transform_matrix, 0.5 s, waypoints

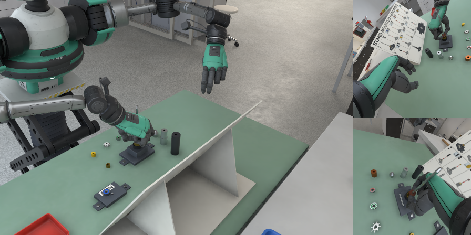R 504 12 53, -14 17 -98, 67 74 3, 5, tips 18 32 106, 18 59 108, 6 44 69, -10 40 61, -21 40 55. L 565 263 175, 0 -1 -100, -58 81 -1, 27, tips 15 -26 124, 24 -68 126, 7 -67 125, -10 -40 66, -22 -39 60. Base. Camera 1066 -528 656, -51 66 -55, 76 64 6
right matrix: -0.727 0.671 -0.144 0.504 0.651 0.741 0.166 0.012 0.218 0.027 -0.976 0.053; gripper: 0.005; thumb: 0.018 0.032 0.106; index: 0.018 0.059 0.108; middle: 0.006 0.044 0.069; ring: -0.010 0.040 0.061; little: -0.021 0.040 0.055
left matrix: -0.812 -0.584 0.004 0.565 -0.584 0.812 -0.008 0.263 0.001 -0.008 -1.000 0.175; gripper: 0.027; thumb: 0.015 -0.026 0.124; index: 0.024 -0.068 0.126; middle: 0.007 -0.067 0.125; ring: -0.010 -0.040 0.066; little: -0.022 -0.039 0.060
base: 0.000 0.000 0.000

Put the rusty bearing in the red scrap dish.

right matrix: -0.721 0.678 -0.142 0.503 0.658 0.734 0.167 0.013 0.218 0.027 -0.976 0.062; gripper: 0.000; thumb: 0.020 0.048 0.098; index: 0.022 0.041 0.097; middle: 0.006 0.044 0.064; ring: -0.010 0.041 0.057; little: -0.021 0.041 0.052
left matrix: -0.812 -0.584 0.003 0.565 -0.584 0.812 -0.007 0.263 0.002 -0.008 -1.000 0.175; thumb: 0.015 -0.026 0.125; little: -0.021 -0.039 0.060
